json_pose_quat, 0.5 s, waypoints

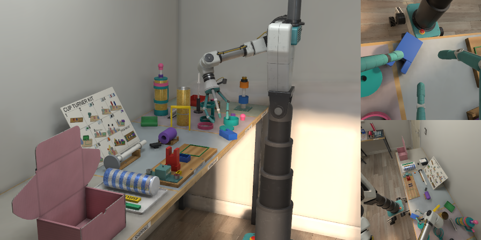R 341 -315 98, -39 41 -82, 69 72 3, 70, tips 0 -41 199, 36 20 199, -36 21 199. Base. Camera -274 2149 869, 30 -91 -30, -95 -32 0
{"arm": {"position": [0.341, -0.315, 0.098], "rotation": [0.270, -0.350, -0.888, -0.125], "gripper": 0.070, "thumb": [0.000, -0.041, 0.199], "index": [0.036, 0.020, 0.199], "middle": [-0.036, 0.021, 0.199]}, "base": [0.000, 0.000, 0.000]}

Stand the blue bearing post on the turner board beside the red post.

{"arm": {"position": [0.334, -0.324, 0.074], "rotation": [0.279, -0.376, -0.876, -0.121], "gripper": 0.071, "thumb": [0.000, -0.042, 0.199]}}
